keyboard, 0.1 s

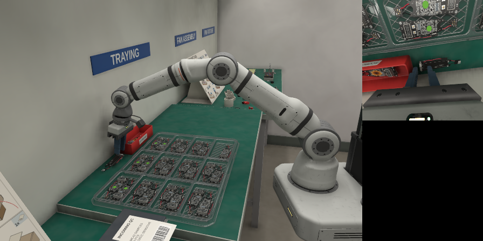R -262 496 1010, -18 98 7, -37 0 -93, 25. Base. Camera 1410, -1 35 94, 100 3 0

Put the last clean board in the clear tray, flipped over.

> x11
